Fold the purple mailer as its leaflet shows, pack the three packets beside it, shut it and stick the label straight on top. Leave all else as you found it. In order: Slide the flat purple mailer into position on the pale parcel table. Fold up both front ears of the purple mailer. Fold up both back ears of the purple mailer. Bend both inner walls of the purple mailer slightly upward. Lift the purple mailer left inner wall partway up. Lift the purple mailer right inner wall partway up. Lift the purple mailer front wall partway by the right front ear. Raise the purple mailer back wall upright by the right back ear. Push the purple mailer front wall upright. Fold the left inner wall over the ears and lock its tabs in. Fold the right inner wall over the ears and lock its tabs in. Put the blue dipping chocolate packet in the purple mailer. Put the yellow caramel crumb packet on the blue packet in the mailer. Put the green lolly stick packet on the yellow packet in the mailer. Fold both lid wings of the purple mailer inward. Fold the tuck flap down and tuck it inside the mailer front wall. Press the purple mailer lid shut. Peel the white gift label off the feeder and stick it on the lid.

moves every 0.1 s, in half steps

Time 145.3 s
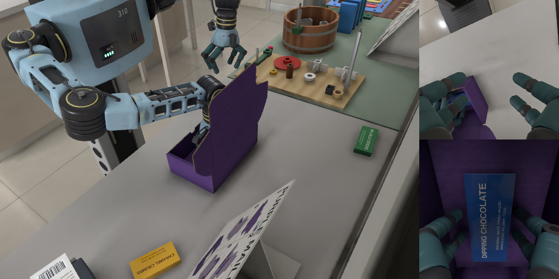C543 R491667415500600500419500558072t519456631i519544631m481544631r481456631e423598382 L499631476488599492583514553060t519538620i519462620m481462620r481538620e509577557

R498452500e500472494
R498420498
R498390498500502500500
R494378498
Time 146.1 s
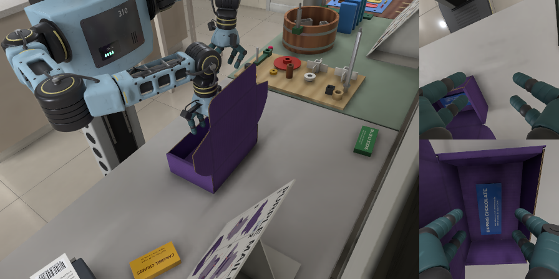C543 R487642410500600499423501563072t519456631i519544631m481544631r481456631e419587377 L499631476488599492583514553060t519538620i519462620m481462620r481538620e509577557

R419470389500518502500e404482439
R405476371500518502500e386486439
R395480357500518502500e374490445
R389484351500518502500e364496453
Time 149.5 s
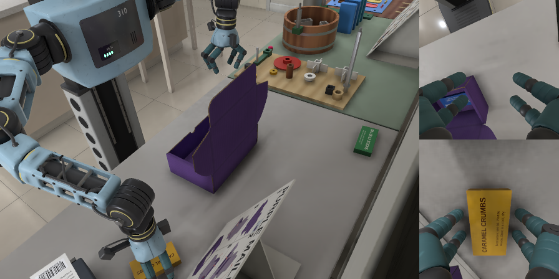C543 R454669332500600500453500588072t519456631i519544631m481544631r481456631e387595364 L499631476488599492583514553060t519538620i519462620m481462620r481538620e509576557

Rt500513500i500488500m500488500r500512500
hold
Rt500512500i500488500m500488500r500512500
Rt500505500i500495500m500495500r500505500
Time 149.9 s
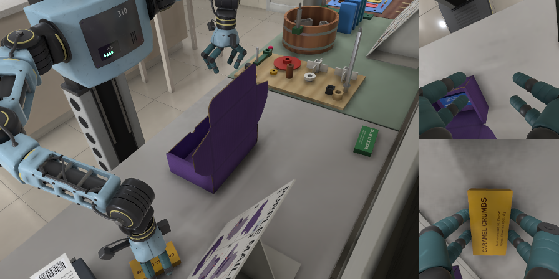C543 R454669332500600500453500588052t519468631i519535631m481535631r481467631e387595364 L499631476488599492583514553060t519538620i519462620m481462620r481538620e509576557

Rt500499500i500501500m500500499r500501500
Rt500503499i500494499m500495499r500505499
Rt500507499i500488498m500489498r500510498
Rt500510498i500484497m500485497r500514497
Rm500486498r500513498
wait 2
R498476502
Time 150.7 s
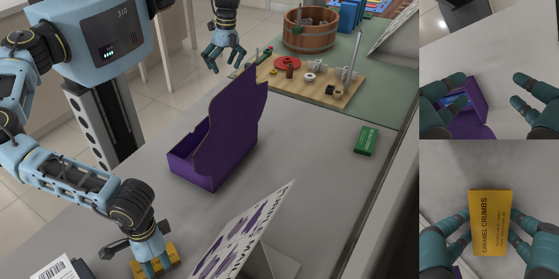C543 R454669332500600500453500588048t519469631i519533631m481533631r481469631e387595364 L499631476488599492583514553060t519538620i519462620m481462620r481538620e509576557

R498450502
R500414502500496500500
R500390502500490500500
R498380504500484500500
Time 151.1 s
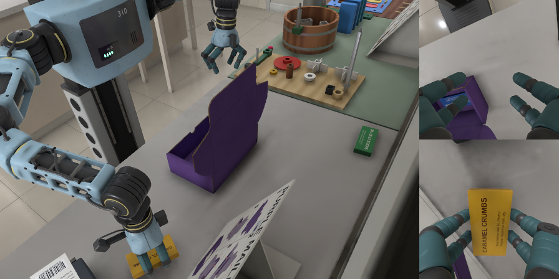C543 R455658332500600500451500587048t519469630i519533631m481533631r481469631e385592363 L499631476488599492583514553060t519538620i519462620m481462620r481538620e509576557

R496384514500482500500e492456494
R492404546500480500500
R489426584500482500500
R489448630502482500500
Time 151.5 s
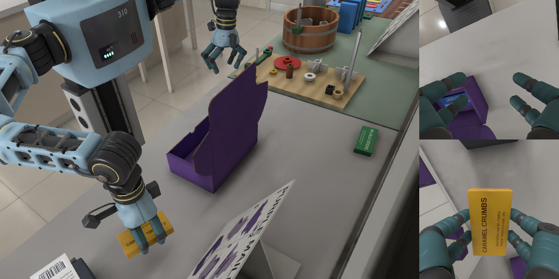C543 R454642338500600499443501582048t519469630i519533631m481533631r481469631e381586362 L499631476488599492583514553060t519538620i519462620m481462620r481538620e509577557

R493462658502484500500
R511476662502484502500
R529486654502484502500e532494502
R551498640502484502500e562496504
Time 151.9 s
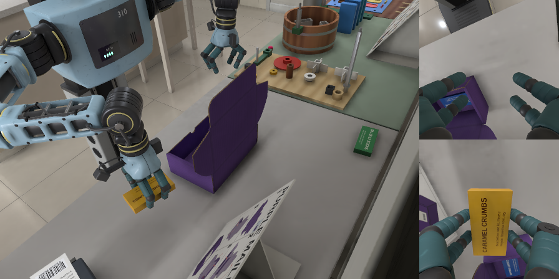C543 R454637359500600499436501577048t519469630i519533631m481533631r481469631e378585362 L499631476488599492584514553060t519538620i519462620m481462620r481538620e509577557

R565504631502484500500e580498507
R575512627502484500500e594502513
R579514625502484500500e600504519
R581516625502484500500
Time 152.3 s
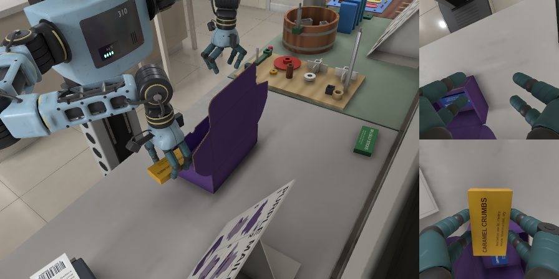C543 R466639382499600499429500570048t519469630i519533631m481533631r481469631e392584364 L499631476488599493583514553060t519538620i519462620m481462620r481538620e509577557

R583516623502484500500
R585518625502484498500
R589520623502484498500
R587520619500484498500e611510567
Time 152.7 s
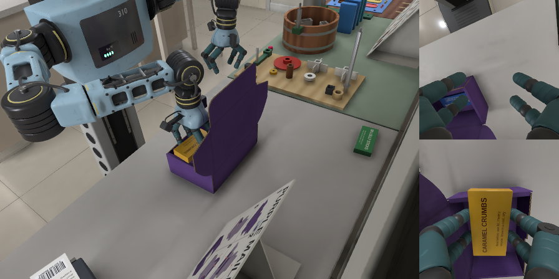C543 R480641401499600500423499564048t519469630i519533631m481533631r481469631e410586371 L499631476488599492584514553060t519538620i519462620m481462620r481538620e509576557

R581518607500486498500e603506571
R557512576500490498500
R530506542
hold
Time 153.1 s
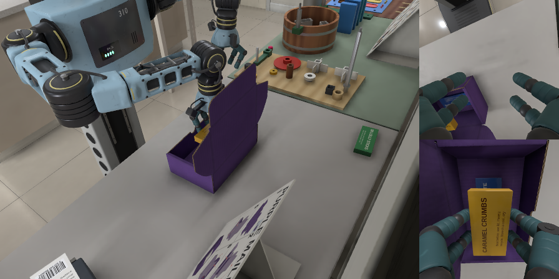C543 R491644415499600499419499559048t519469630i519533631m481533631r481469631e423587380 L500631476488599492583514553060t519538620i519462620m481462620r481538620e509577557

R500500502
hold
hold
hold
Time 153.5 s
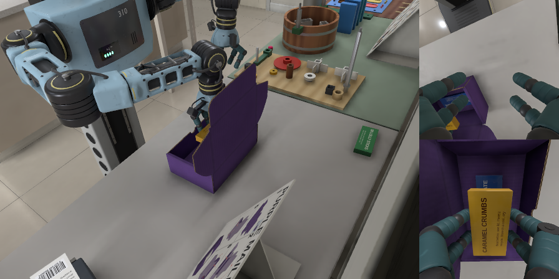C543 R491644415500600500419500559048t519469630i519533631m481533631r481469631e423587380 L499631476488599492583514553060t519538620i519462620m481462620r481538620e509577557

hold
hold
R496500498
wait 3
R496530500
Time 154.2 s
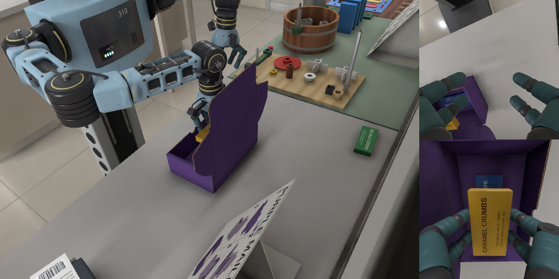C543 R491644415500600500419500559048t519469630i519533631m481533631r481469631e423587380 L499631476488599492583514553060t519538620i519462620m481462620r481538620e509577557

R496560500
R496586500
R498588500
R496574500
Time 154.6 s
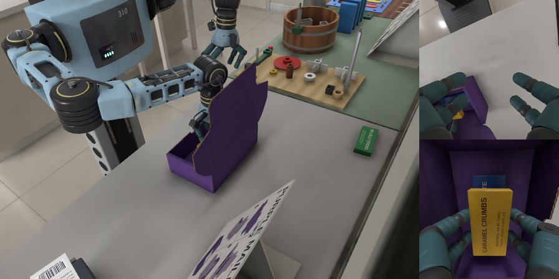C543 R491655415499600500419500559048t519469630i519533631m481533631r481469631e423592381 L499631476488599492583514553060t519538620i519462620m481462620r481538620e509577557

R496556500
R496538500
R498528500
R498516500
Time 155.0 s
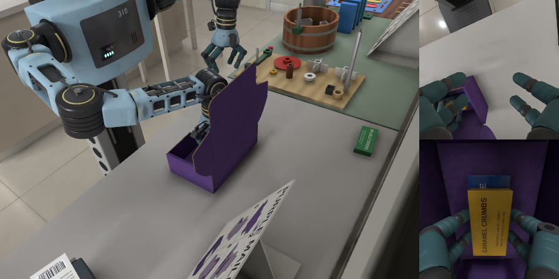C543 R491663415499600500419500559048t519469630i519533631m481533631r481469631e423596381 L499631476488599492583514553060t519538620i519462620m481462620r481538620e509577557

hold
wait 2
Li500499500
Lt500504504i500496504m500496504r500504504
Lt500513509i500487509m500487509r500513509
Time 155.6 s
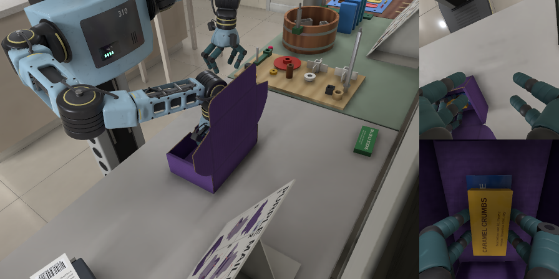C543 R491664415500600500419500559048t519469630i519533631m481533631r481469631e423597381 L499631476488599492583514553060t519538620i519462620m481462620r481538620e509577557

Lt500519510i500480511m500480511r500520511
Lt500519506i500478507m500478507r500522507
Lt500511503i500486503m500486503r500514503
Lt500508500i500491500m500491500r500509500
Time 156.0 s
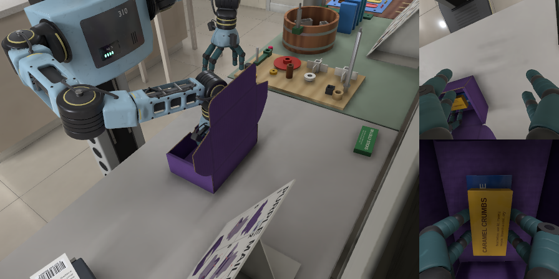C543 R491664415500600500419500559048t519469630i519533631m481533631r481469631e423597381 L499631476488599492583514553104t519560631i519440631m481440631r481560631e509577557

Li500496500m500496500r500504500
Lt500503500
Rt500506499i500489498m500490498r500509498 L502500498500502498500t500495500i500507500m500507500r500493500
Rt500502500i500496500m500497500r500503500 L530502486500518494500t500487500i500513500m500513500r500487500
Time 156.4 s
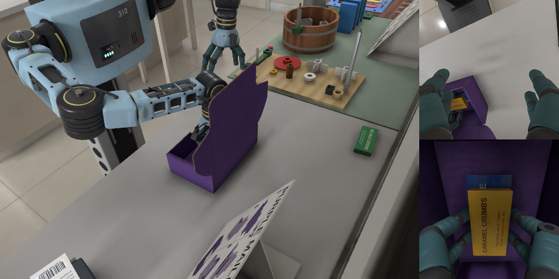C543 R491664415500600500419500559048t519469630i519533631m481533631r481469631e423597381 L499631476488599492584514553112t519564631i519436631m481436631r481564631e509577557

Rt500499500i500501500m500501500r500499500 L564506471500536488500i500512500m500512500r500488500
R498494500t500497500i500503500m500503500r500497500 L596510457500550482500t500489500i500511500m500512500r500489500e522488448
R498486500t500495500i500505500m500505500r500495500 L614514451500556478500t500488500i500512500m500512500r500488500e524490438
R498464500t500490500i500509500m500509500r500490500 L620516455500558478500t500488500i500512500m500512500r500488500e520488444
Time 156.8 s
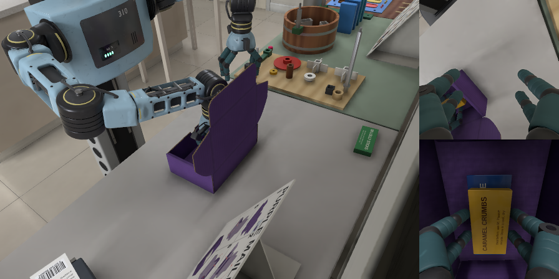C543 R491663415500600500419500559057t519465631i519537631m481537631r481464631e423596381 L515633470495600494595506529077t519546631i519453631m481453631r481547631e512575550

R496438500t500492500i500506500m500506500r500492500 L620514465500560476500t500489500i500511500m500512500r500489500e516496454
R496408500i500503500r500495500e500452492 L618512487500560476500t500496500i500506500m500506500r500494500
R494390500502506500500t500499500 L618510509500560476500t500486498i500521497m500521497r500479497
R484400494504522500500 L622510535500560476500t500495500i500507500m500507500r500493500
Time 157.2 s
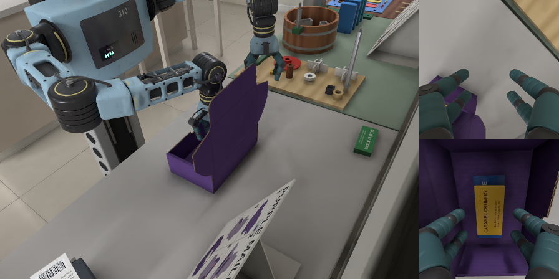C543 R491652415500600500419500559068t519458631i519542631m481541631r481458631e423590380 L531635467503600495600497501056t519536631i519464631m481464631r481536631e514575545

R468420486504540502500 L624510553500560476500t500501500i500499500m500498500r500501500
R442444472506554504500 L618510561500560476500
R418456461508562504500 L604508559502556476500
R392464447508564504500 L572504543502542482500
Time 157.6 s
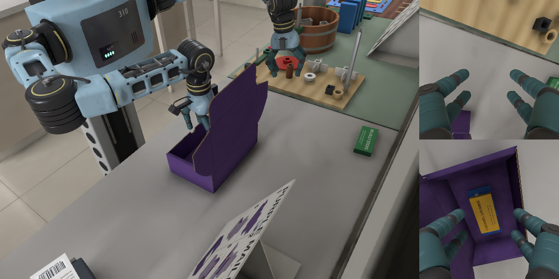C543 R482640411500600503440497580067t519458631i519542631m481542631r481458631e416586374 L553637476514599491593484466057t519537631i519464631m481463631r481536631e512578550

R369468437508564504500 Lm500499500
R353472427508564504500e350494439
R341476423508564504500e330492449
R337480421508564504500e316490469
